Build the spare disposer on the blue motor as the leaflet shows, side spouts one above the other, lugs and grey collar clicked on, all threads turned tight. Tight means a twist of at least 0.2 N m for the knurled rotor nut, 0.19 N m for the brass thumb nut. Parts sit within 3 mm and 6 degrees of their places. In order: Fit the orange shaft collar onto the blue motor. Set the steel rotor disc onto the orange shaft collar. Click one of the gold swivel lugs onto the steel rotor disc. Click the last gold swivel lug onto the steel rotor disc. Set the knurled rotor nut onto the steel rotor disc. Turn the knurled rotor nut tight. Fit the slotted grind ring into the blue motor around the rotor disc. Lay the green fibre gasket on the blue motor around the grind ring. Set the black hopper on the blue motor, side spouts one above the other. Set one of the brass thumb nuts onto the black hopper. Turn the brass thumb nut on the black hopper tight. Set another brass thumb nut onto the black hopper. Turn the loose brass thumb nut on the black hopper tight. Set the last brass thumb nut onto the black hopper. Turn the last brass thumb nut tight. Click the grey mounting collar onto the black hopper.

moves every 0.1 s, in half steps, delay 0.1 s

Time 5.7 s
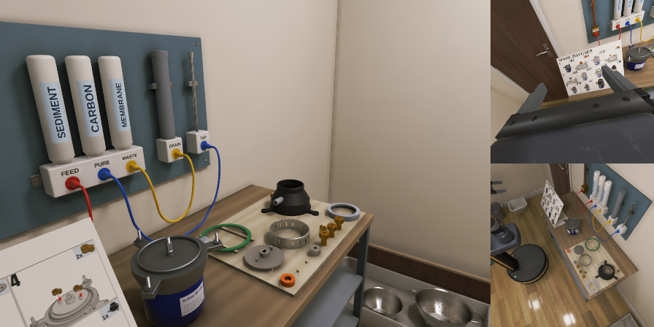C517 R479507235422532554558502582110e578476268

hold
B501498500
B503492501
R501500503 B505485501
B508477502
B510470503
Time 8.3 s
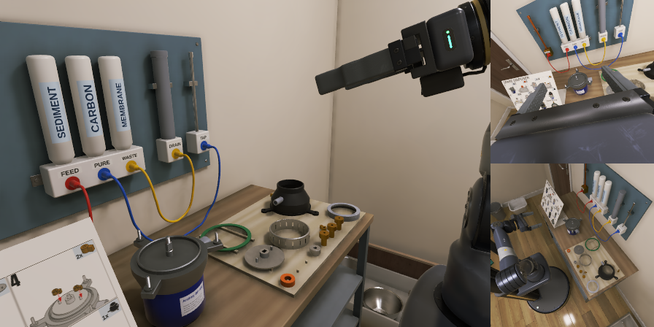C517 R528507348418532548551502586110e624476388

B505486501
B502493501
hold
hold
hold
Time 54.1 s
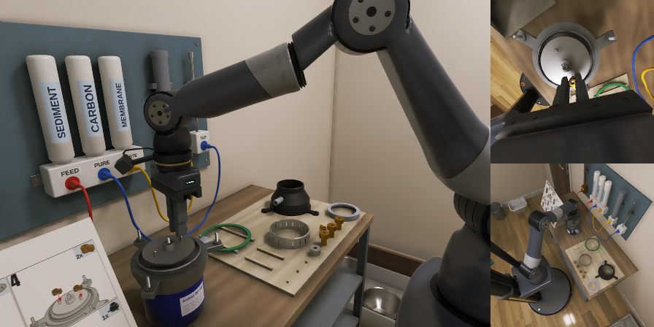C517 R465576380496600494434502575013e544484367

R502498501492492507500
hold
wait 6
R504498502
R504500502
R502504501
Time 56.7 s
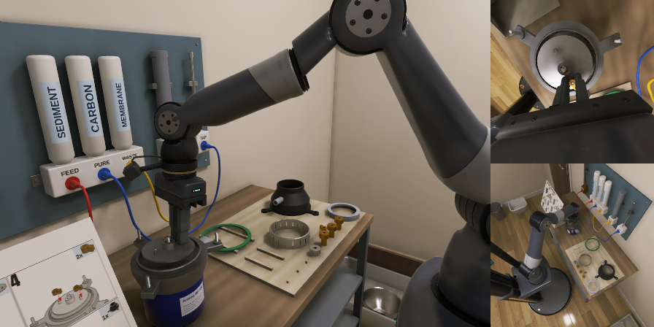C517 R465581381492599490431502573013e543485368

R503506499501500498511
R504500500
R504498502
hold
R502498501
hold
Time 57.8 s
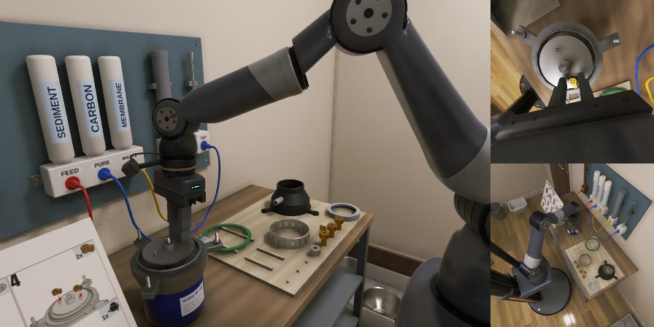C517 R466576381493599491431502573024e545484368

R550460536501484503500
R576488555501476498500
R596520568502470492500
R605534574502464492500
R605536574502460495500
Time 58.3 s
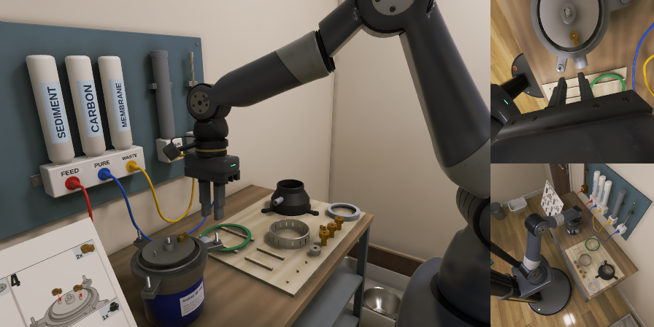C517 R487576396498600490416504554024e556477373

R605536574503456499500
R604538576502452501500
R602536575504452502500
R604536576504452502500
R602534575504454502500
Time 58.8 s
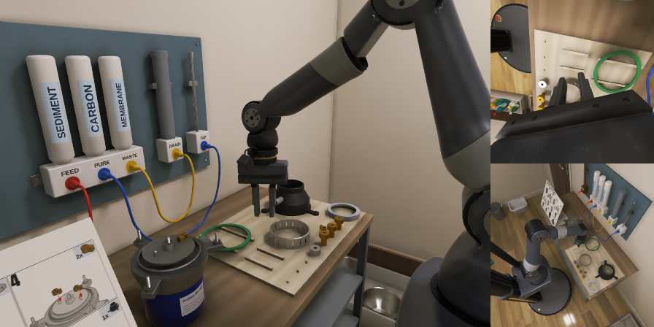C517 R515586416501600492401502513024e566475381

R601536577506454501500
R599536576506458501500
R602536575506462501500
R595536570506466501500
R585534563506472501500
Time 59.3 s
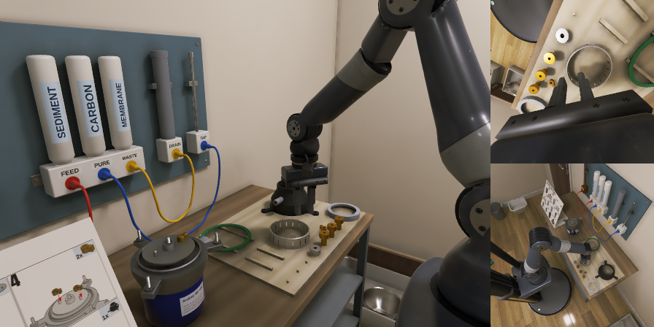C517 R542597436501600498403500475024e574476391

R566534552504480502500
R549534538502486501500
R529532522
R515528511
R505520504502500501500
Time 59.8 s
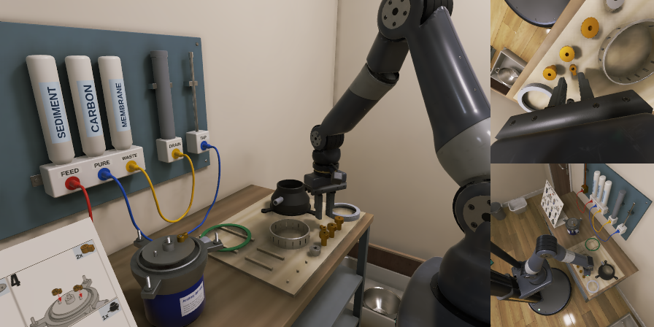C517 R554606445500600499406500465024e577480400

R502512501
hold
hold
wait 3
R499500497
hold
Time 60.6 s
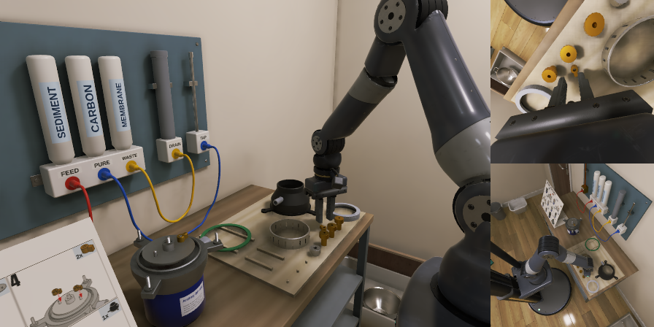C517 R554607446500600500406500465024e577480401

R498500499
hold
hold
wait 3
R502500496
R501504494
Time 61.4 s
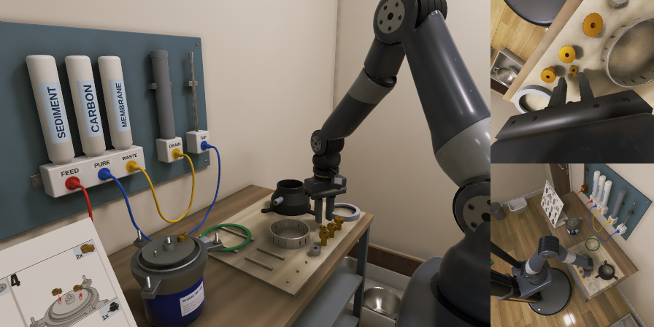C517 R554607445500600500406500465024e576480401

R499508493
R499508493
R502506492
R502506492500498500500
R499508493
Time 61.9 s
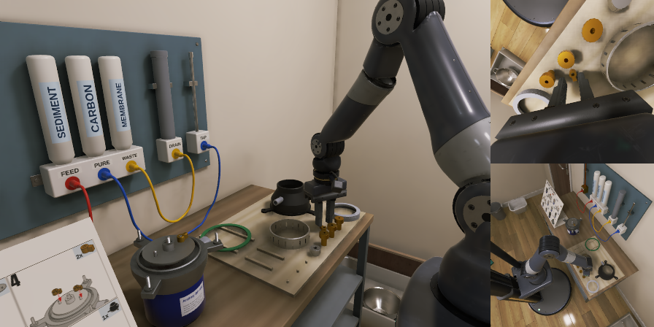C517 R554609444500600500406500465024e575481401

R501510494
R500510496
R502510496
R501508498
R501506498
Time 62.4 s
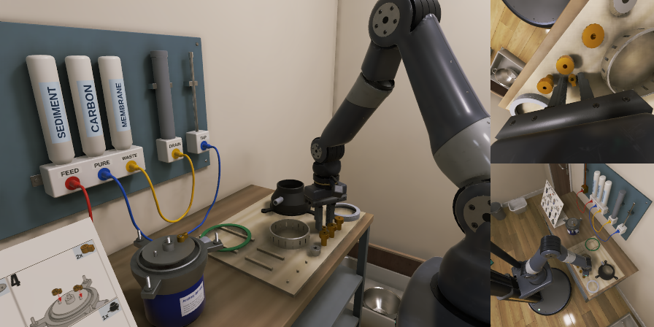C517 R554612442500600500407500464024e574482403

hold
hold
R500498500500500500476
hold
hold
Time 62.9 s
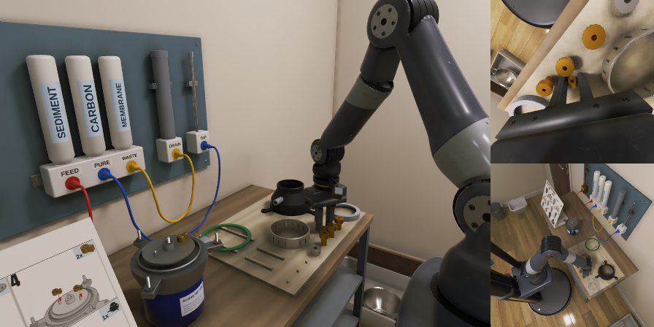C517 R554613442500600500407500464015e574482403

hold
hold
hold
R501480498
R498458499505502498500
R491438496524506491500
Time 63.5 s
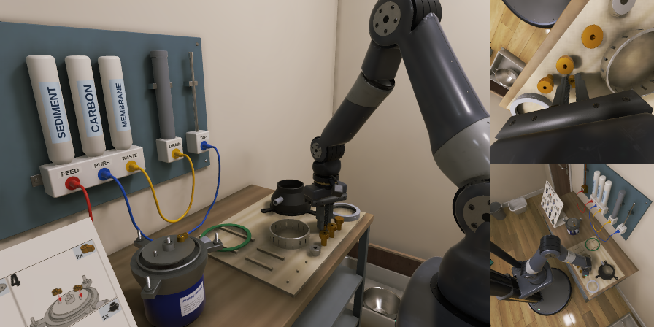C517 R553608442500600501406501465014e575480400

R481428493542510486500
R468436483544510490500
R458452476540510494500
R453466472537510501500
R448470470536512508500
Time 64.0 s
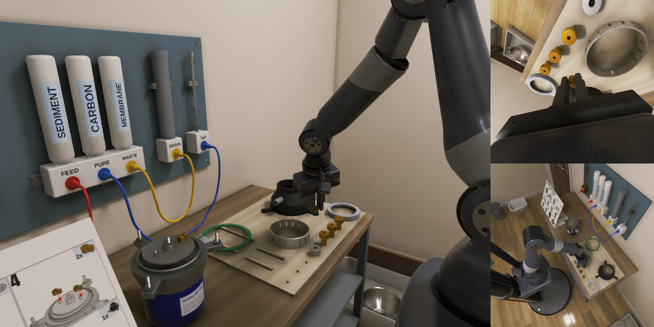C517 R544594437510592537405519477014e574472380

R443472465533512515500
R437474460530512520500
R425472452529514529500
R413468445525514536500
R406464435517514541500
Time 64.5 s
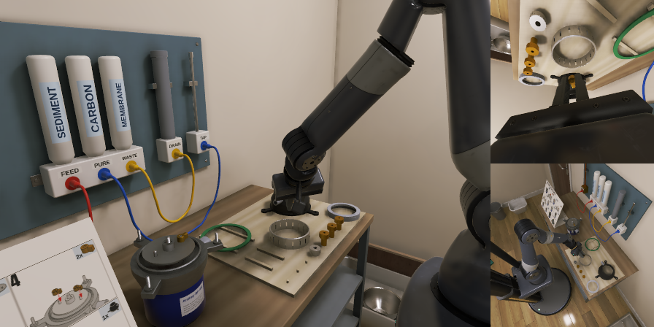C517 R525586425498579561400503493014e570470369

R400464430508516545500
R398464429500518548500
R401466428492520547500
R402468426482520540500
R403470425474522532500
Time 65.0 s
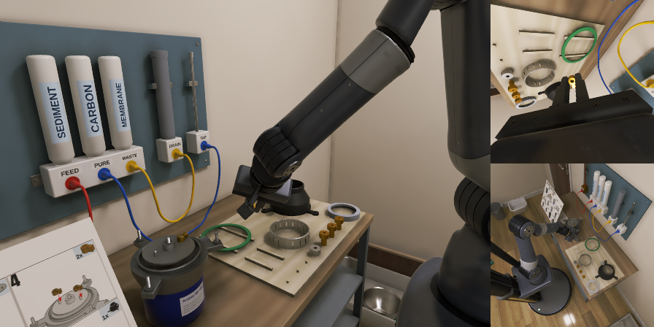C517 R497576406478575562408463511014e567471360

R407472424467526524500
R410474423458528516500
R421480428453526503500
R431484435448524494500
R437486436445518486500
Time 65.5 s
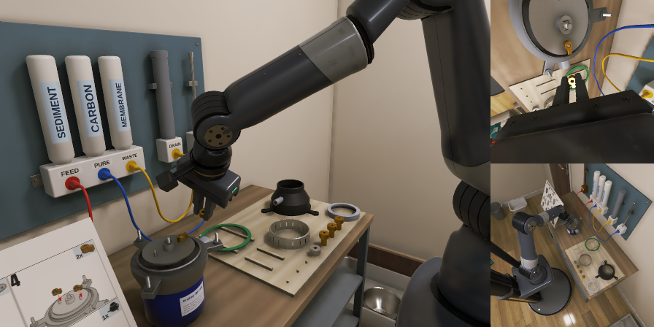C517 R473570385483592535419467549014e557475359

R443488441447512482500
R451496449456506482500
R460502458464504482500
R475510473482502487500
R484516486494502495500
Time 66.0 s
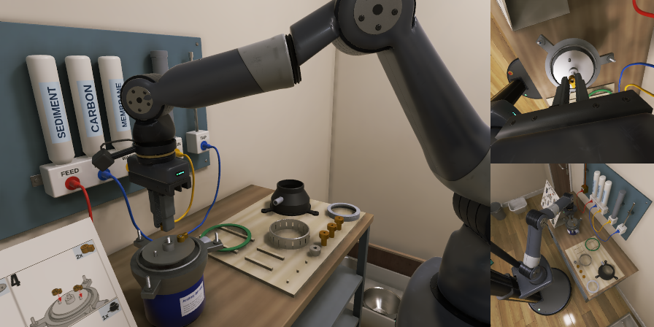C517 R460570372500600500420500560014e540487362

R494516495
R500510500
hold
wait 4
R504498502
R505498502
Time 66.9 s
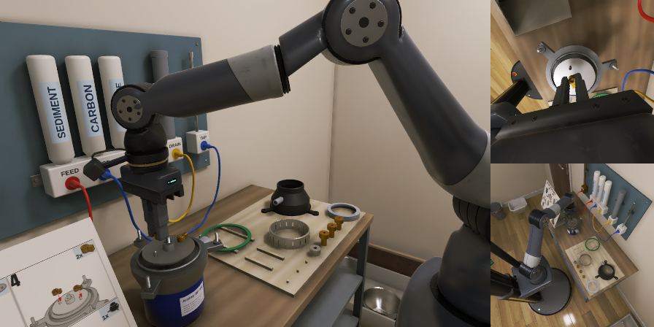C517 R459572371500600500421500561014e539488362

hold
hold
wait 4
R501498498
R498500495499498502500
R497500492
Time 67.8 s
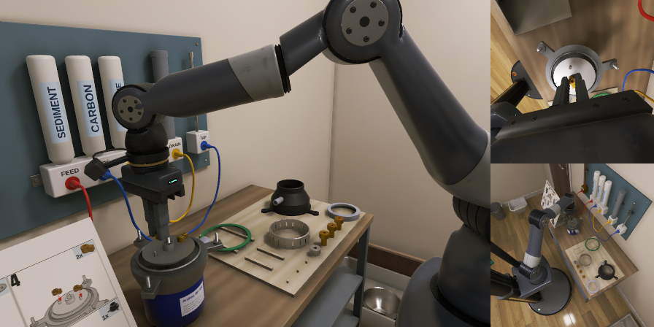C517 R459572371500600500421500561014e539488362

R497502492500498500500
R497502492500498500500
R499504493
R500506496500498500500
R499508497500496500500
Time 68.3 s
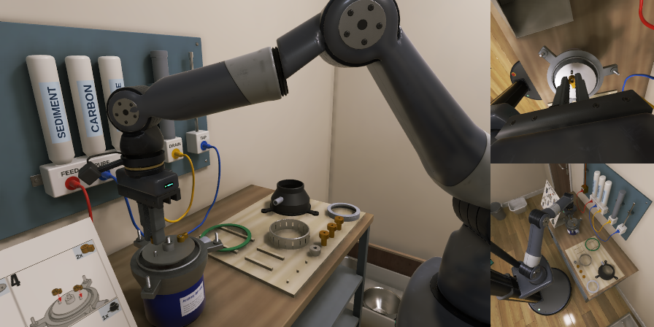C517 R457574369500600500420500559014e537489361

R501508498
R503508499
R503510499
R502510501
R502508501
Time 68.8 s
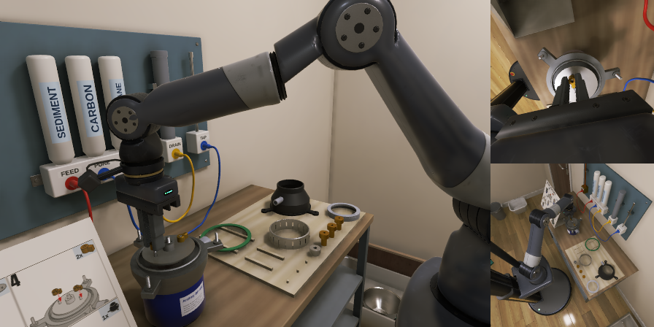C517 R457577369500600500419500558014e536490361

R502508501
R502508501
R503510499
R503510499
R502508501
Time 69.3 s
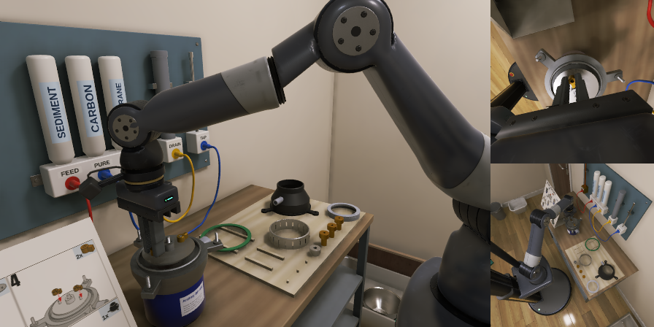C517 R457580369500600500419500558014e536491361

R502508501
R502514501
R502518501
R503522499
R503522499
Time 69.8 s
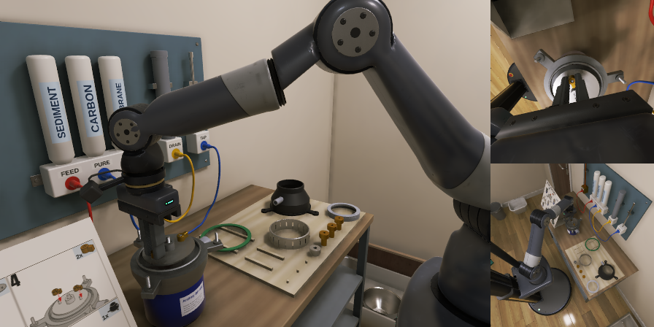C517 R457580369500600500419500558014e535491361

hold
hold
R503510499500500500510
R502500501
R502496501
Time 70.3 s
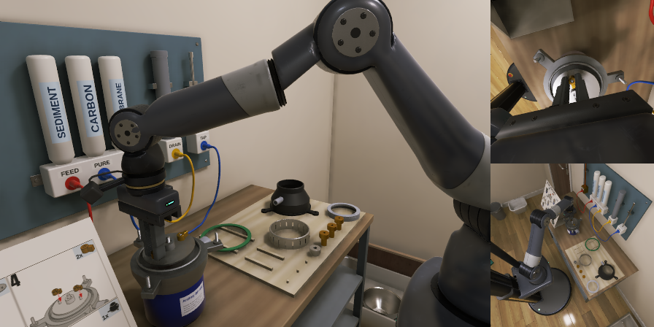C517 R456581369499600501419499558021e535491361

hold
hold
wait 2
R504498502
hold
hold
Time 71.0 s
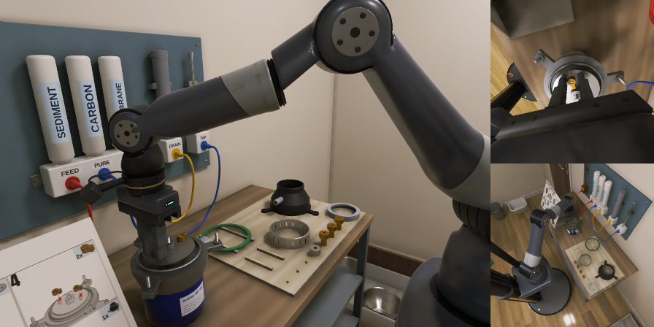C517 R457581369499600500419499558024e536491361

hold
R502478501
R507456503500496500500
R526440514499484502500
R549440527499468502500
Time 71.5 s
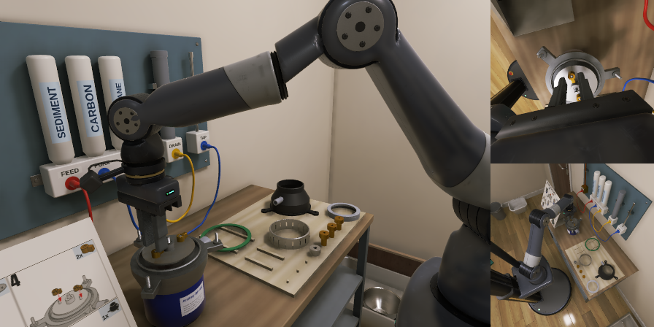C517 R459573370499600500416499554024e539487361

R580462546497454497500
R603494558498446490500
R607514560498438490500
R602522556496430494500
R593526551496426498500
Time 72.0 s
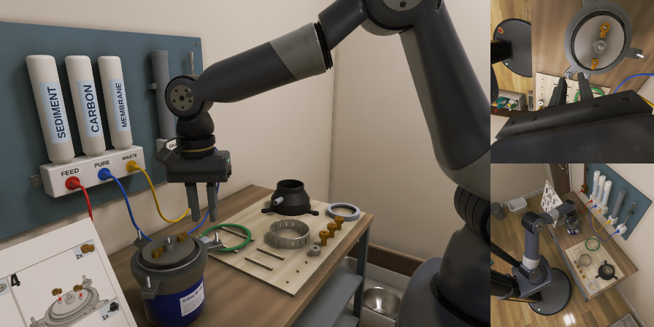C517 R484571384504600498400504503024e556476366

R586526548497426501500
R579526545498426504500
R578528547498426504500
R581530548500426504500
R583532549500426504500
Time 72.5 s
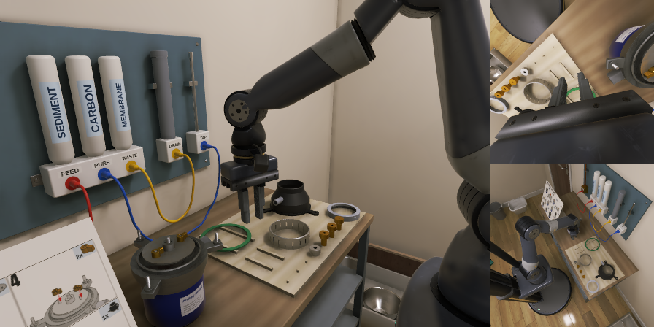C517 R506579397501600499422500438024e568471369

R592538553502426501500
R599544558503430499500
R598548556503438499500
R587548551503448499500
R568548540500460500500
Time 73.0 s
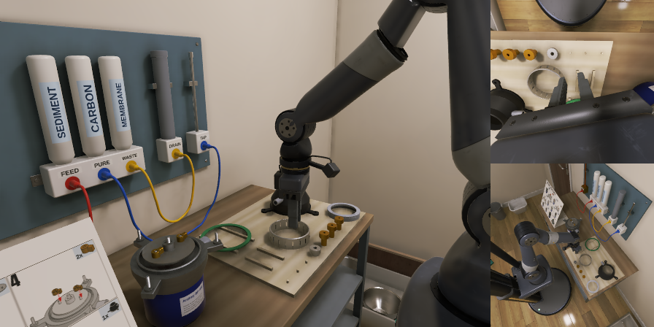C517 R532592411500600500472500404024e575470375

R547546526499474502500
R530540516500486500500
R516530509
R505520504
R502512501
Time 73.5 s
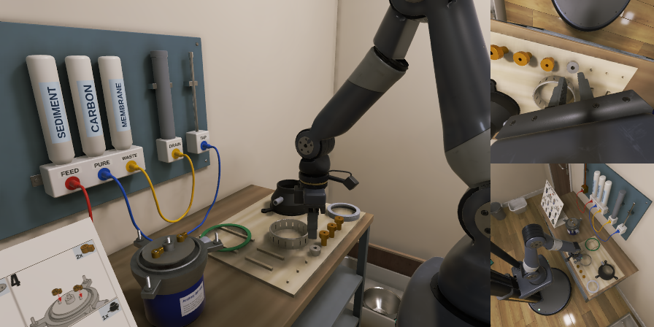C517 R539601416500600500484500401024e573473382

hold
hold
R500500500
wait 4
R500500500
hold
hold
hold
R500500500500498500512
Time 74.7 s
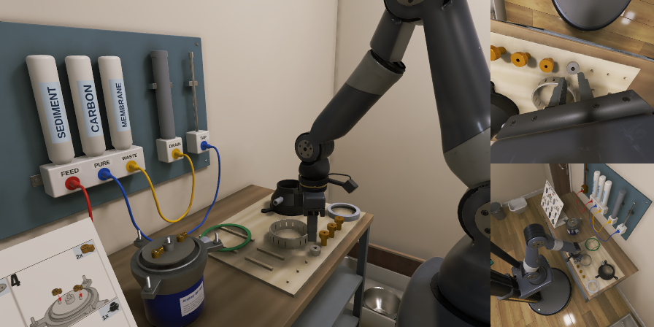C517 R539602415500600500484500401024e572473383

hold
hold
R503498499
hold
hold
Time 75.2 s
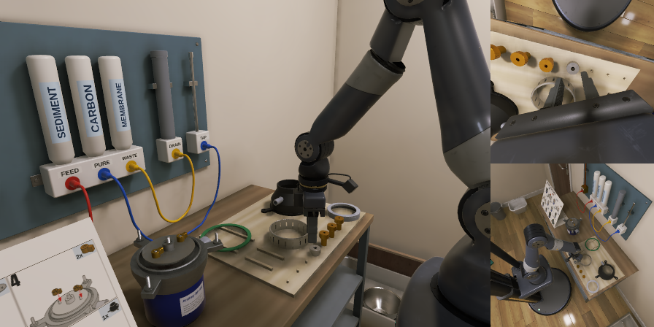C517 R539602415500600500485500401036e572473382

hold
R506514496
R510530493
R510536493
R509534495500502500500
R505526498
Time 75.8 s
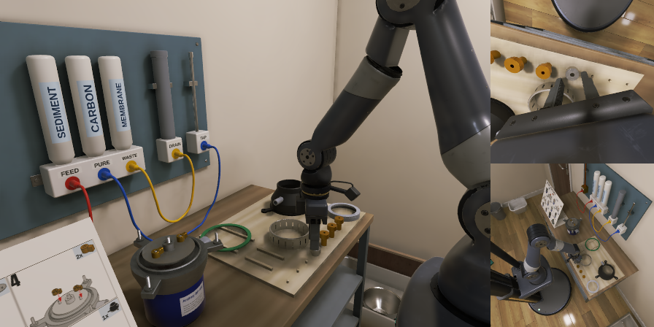C517 R540608414500600500485500401036e568476386

R503520499
R501512498
R501506498
hold
R502500501
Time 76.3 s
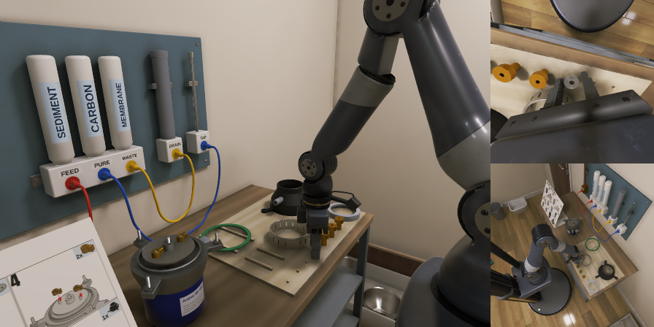C517 R541613414500600500484500401036e566478388

hold
hold
R500498500500500500464
hold
hold
hold
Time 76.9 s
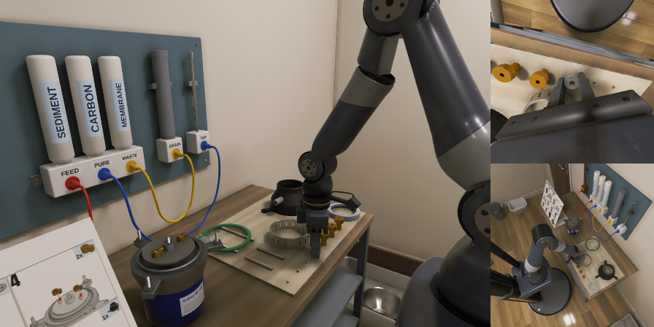C517 R541613414500600500484500401026e566478388

hold
hold
R503480499
R501458498500496500500
R492438494501480503500
R476426489501464503500
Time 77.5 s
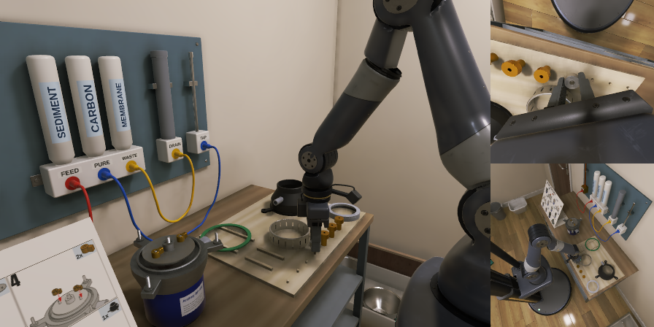C517 R540605414499600500491500400026e571473383

R457428478502448501500
R440440468502434501500
R435454464502430501500
R439464465500430500500
R444470468498432499500
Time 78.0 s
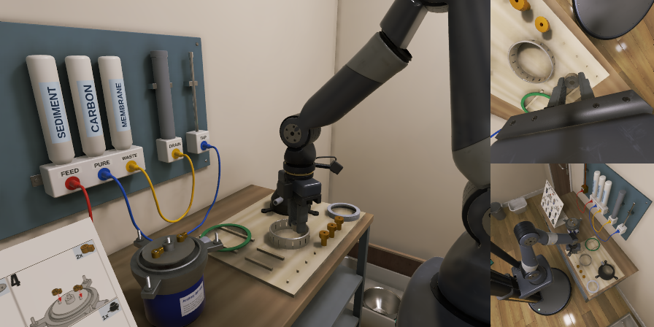C517 R525589406499600501548502412026e574470372

R445472471498432499500
R447472471498430499500
R450472470498430499500
R453472472498432499500
R453472474498430499500
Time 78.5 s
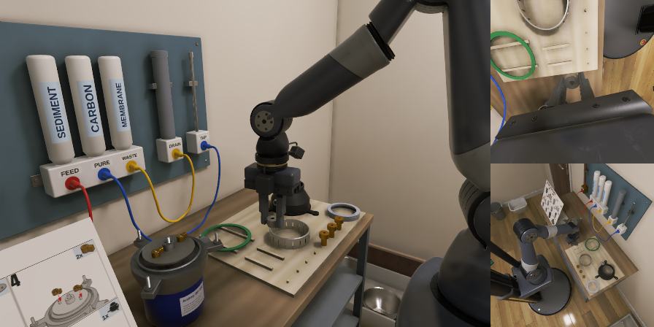C517 R510582398500600499592500460026e570471369

R453472474499430497500
R451472473499430497500
R449472472496430498500
R451472473496432498500
R450472470498430499500
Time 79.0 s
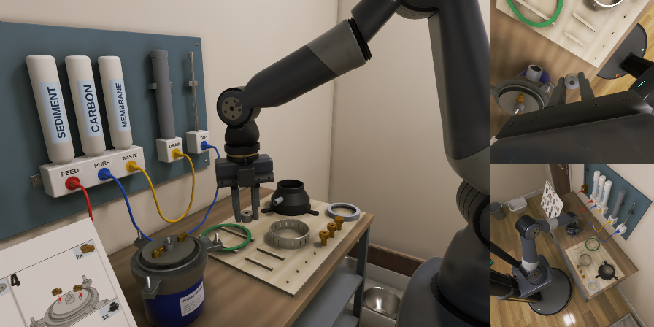C517 R496574390503600498597498526026e563473367

R446472469500430500500
R438470467499430502500
R431468464499432502500
R426470460500436504500
R422476458501442507500
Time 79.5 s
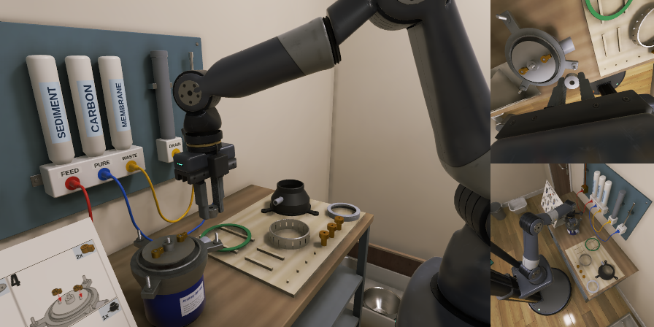C517 R478567381502600500561499579026e554477364

R433490463499454506500
R449504472499470502500
R468514483499486502500
R484520493499496502500
R495514498
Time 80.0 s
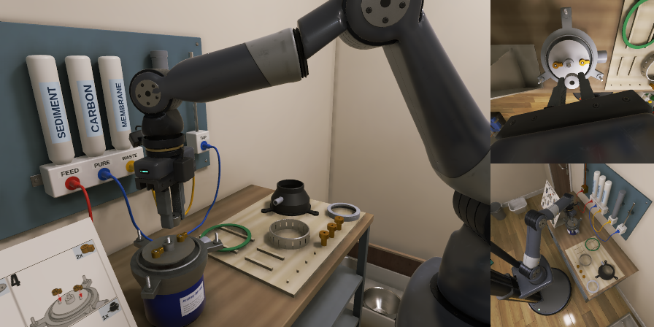C517 R465568374500600500539500592026e545483362

R501510498
hold
hold
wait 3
R504496502
hold
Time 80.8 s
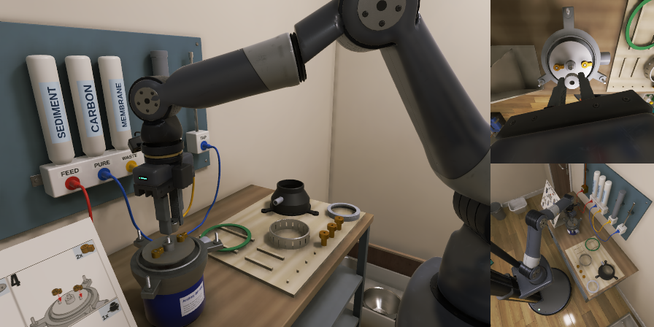C517 R464570374500600500539500592026e544484362

hold
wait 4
R501498503
R497500503
R493500506
R493500506
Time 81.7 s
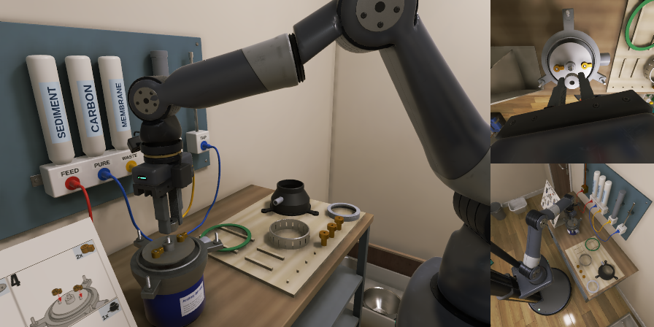C517 R463570374500600500539500592026e543484363

R494502504
R494504504
R497504503
R501506503
R501508503500500500500
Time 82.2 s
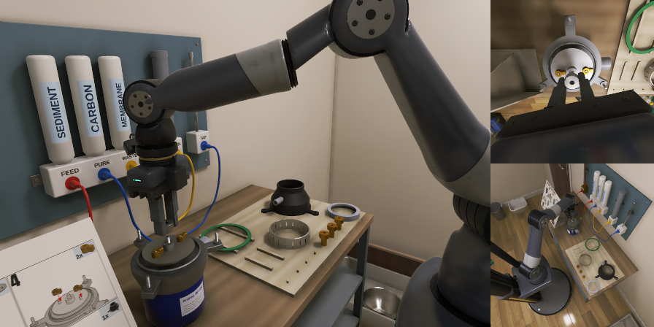C517 R462571375500600500539500592026e541486363

R502508501
R502508501
R504508500
R504508502
R502508501
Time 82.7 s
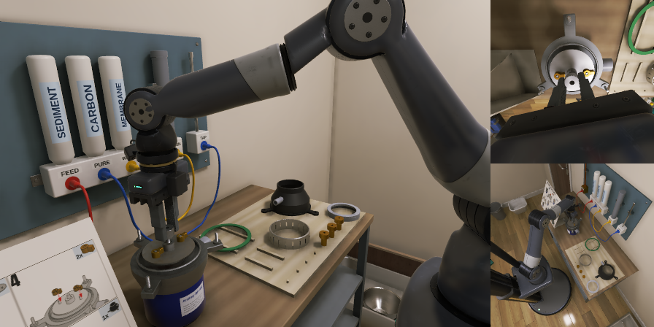C517 R462574375500600500539500592026e540487363

R502510501
R504508502
R502498501
hold
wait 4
R502498501500550500500
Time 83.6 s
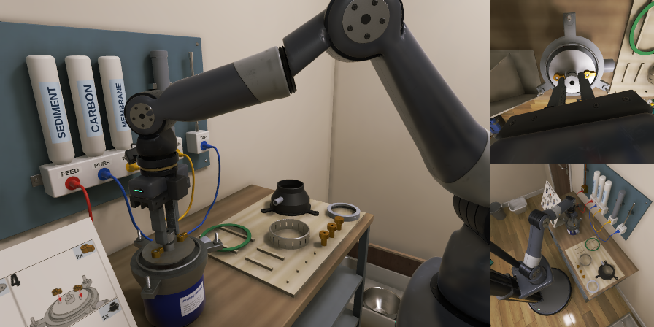C517 R462576375500600500539500592026e540487363

R502500501500598500500
R502500501500614500500
R502500501500618500500
R502500501502618501500
R502500501501618503500
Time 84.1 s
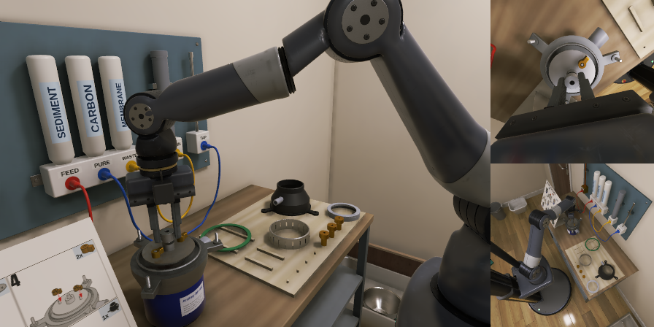C517 R461576375500600500599500514026e540487363

R502500501499618502500
R502500501499618502500
R502500501501616503500
R502500501501616503500
R502500501501616503500
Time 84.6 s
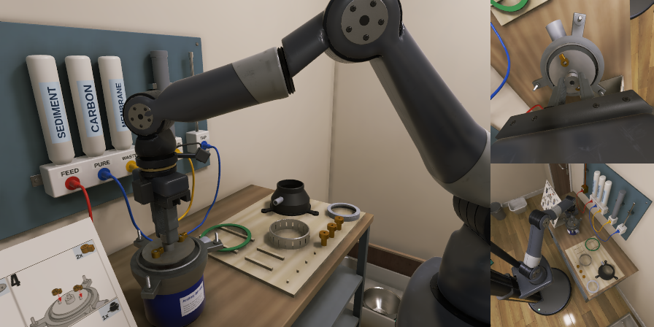C517 R461576375500600500556500417026e540488363

R502500501501616503500
R502500501501618503500
R502500501501618503500
R502500501502616501500
R502500501502616501500
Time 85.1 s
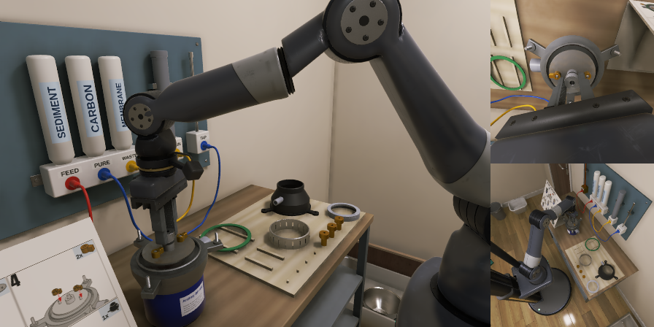C517 R461576375500600500451500413026e539488364

R502500501501618503500
R502500501501616503500
R502500501500616500500
R502500501499616502500
R502500501501618503500
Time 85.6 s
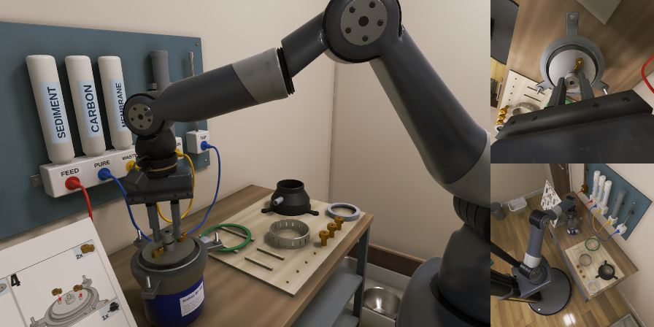C517 R461576375500600500400500506026e540488364

R502500501502618501500
R502500501501618503500
R502500501501618503500
R502500501501618503500
R502500501501610503500
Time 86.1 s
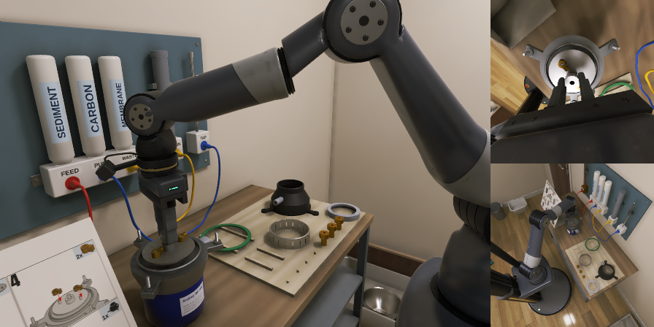C517 R462576375501600499461501592026e540488364

R502500501501568503500
hold
R502500501502504501500
hold
hold
